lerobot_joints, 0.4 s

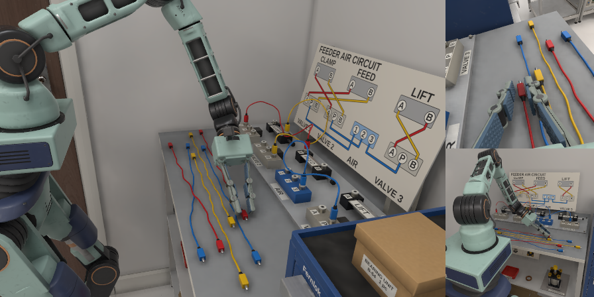R joints -22 62 -15 100 -54 48 -30, 500 -144 29, 0 -79 -61, -100 0 1, 21. Torso joints 400. Base. Camera 272 -794 504, 23 87 -43, 97 -25 2
{"j1.pos": -21.7, "j2.pos": 62.4, "j3.pos": -15.5, "j4.pos": 100.2, "j5.pos": -54.0, "j6.pos": 47.6, "j7.pos": -29.7, "grip.pos": 15, "t1.pos": 400.5, "forward.pos": 0.0, "left.pos": 0.0, "turn_left.pos": 0.0}

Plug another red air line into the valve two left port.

{"j1.pos": -21.6, "j2.pos": 62.7, "j3.pos": -15.8, "j4.pos": 100.6, "j5.pos": -54.7, "j6.pos": 46.4, "j7.pos": -29.2, "grip.pos": 0, "t1.pos": 400.4, "forward.pos": 0.0, "left.pos": -0.2, "turn_left.pos": 0.0}
